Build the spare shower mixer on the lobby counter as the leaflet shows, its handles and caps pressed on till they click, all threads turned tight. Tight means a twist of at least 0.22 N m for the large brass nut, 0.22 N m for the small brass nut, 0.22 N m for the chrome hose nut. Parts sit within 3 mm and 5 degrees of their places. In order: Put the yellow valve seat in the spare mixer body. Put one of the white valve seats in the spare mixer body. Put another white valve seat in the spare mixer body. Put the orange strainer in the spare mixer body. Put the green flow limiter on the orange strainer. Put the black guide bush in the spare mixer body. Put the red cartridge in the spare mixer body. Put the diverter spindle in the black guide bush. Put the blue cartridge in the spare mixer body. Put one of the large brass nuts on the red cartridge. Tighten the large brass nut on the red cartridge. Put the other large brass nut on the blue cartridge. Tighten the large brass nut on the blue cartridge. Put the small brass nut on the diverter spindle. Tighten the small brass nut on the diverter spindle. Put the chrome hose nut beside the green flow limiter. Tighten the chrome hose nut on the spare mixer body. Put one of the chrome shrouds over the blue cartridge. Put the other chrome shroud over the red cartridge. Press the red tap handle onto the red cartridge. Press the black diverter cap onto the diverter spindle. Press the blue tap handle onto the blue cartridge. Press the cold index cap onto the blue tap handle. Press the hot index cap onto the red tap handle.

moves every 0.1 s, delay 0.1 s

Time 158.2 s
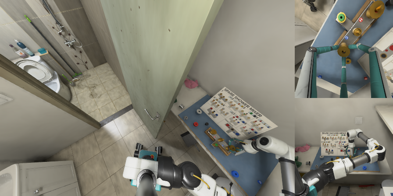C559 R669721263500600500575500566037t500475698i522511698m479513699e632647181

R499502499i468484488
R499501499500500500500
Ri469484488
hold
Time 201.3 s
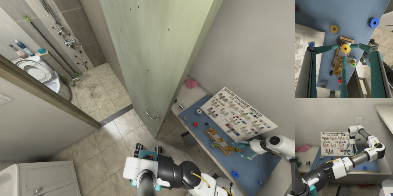C559 R675709262500600500413500450048t500470699i526515699m474516699e632643183

R533509496500434499500
R531514496500434499500
R530517497500434499500e507507513
R527520497500434499500e507507513
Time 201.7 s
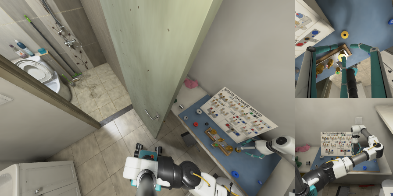C559 R685713261500600500467500406049t500470699i527515699m474516699e634645186

R524523498500434499500e507509513
R520527498500434499500e507508513
R515529498500436500500e505509510
R509528499500448500500
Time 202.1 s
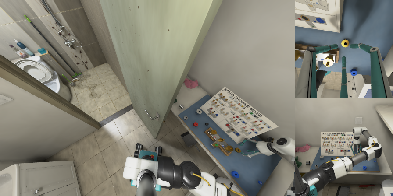C559 R693723260500600500544500410049t500470699i527515699m474516699e636647190

R504524499500463500500
R500515499500479499500
R499507499
hold
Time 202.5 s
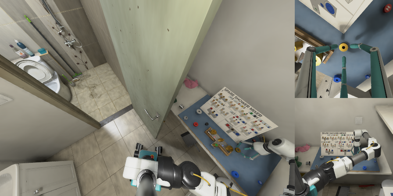C559 R693728260500600500564500424049t500470699i527515699m474516699e636648190

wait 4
R498499500
hold
hold
R498504500
R497509500
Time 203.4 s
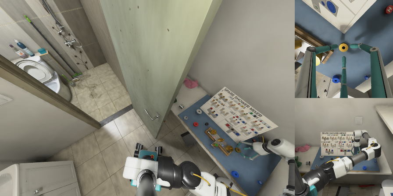C559 R693729260500600500565500424049t500470699i527515699m474516699e636648190

R497515500
R498519500t500502500i498499500m501499500
R499518500t500504500i496498500m503497500
R499514500t500504500i496498500
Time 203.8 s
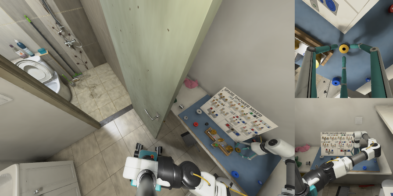C559 R693734260500600500565500424046t500471699i526515699m474515699e636648191

R499508500t500504500i496498500m503498500
Rt500504500i496498500m503498500
Rt500499500i499500500m500501500
Rt500507498i490494497m509495498
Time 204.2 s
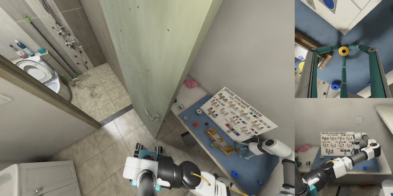C559 R693737260500600500565500424037t500476699i521512699m478513699e637649191

Rt500519494i476486491m524486492
R498498499t500529489i464479483m536479483
R498492499t500529489i463479482m537479482
R498485499t500526491i465480484m534479484
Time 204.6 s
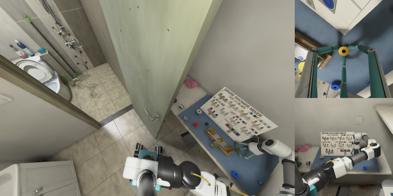C559 R693737260500600500565500424031t500479697i519511699m481512698e636649191

R498481499i464480483
R498481499
R499487499t500525492
R499492500
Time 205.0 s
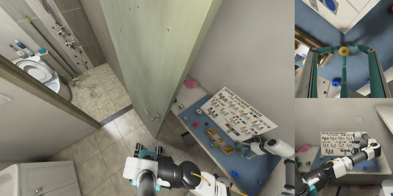C559 R693731260501600500565500424031t500479697i519511699m481512698e636648190

Rt500524492i465481484m533479485
hold
Ri466481485m532480486
hold
R498496499500498500500
R495488501501490500500t500523492
